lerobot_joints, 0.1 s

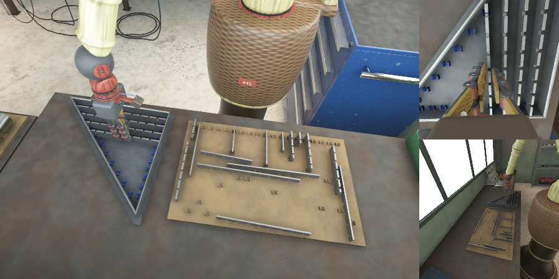R joints 38 33 44 80 0 23 46, 468 -340 52, 0 0 -100, -100 -9 0, 12. Torso joints 388. Camera 856 15 714, -55 -11 -83, -26 97 4
{"j1.pos": 38.0, "j2.pos": 33.2, "j3.pos": 43.7, "j4.pos": 80.2, "j5.pos": 0.3, "j6.pos": 22.5, "j7.pos": 46.3, "grip.pos": 9, "t1.pos": 387.7}

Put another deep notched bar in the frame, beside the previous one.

{"j1.pos": 38.0, "j2.pos": 32.8, "j3.pos": 43.6, "j4.pos": 80.5, "j5.pos": 0.3, "j6.pos": 22.7, "j7.pos": 46.3, "grip.pos": 9, "t1.pos": 387.7}
